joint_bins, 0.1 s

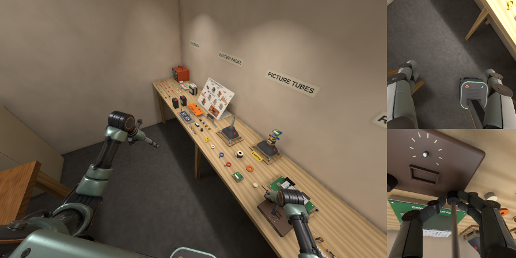R joints -3 17 88 6 -68 -58, 470 -381 55, 30 -17 -94, 50 87 0, 21, tips 0 -19 145, 12 20 147, -12 19 146. L joints 18 28 107 28 -105 97, 538 367 302, 31 2 -95, -1 -100 -3, 126, tips 0 75 145, 12 -74 147, -12 -74 147. Torso joints 887. Base. Head 11 43. Camera 135 16 853, 71 13 -69, 18 -98 0

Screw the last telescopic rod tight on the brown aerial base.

128 128 128 128 128 128 14 128 134 125 128 122 126 128 122 126 128 128 128 128 128 128 255 128 128 128 128 128 128 128 128 128 128 128 128 128 128 128
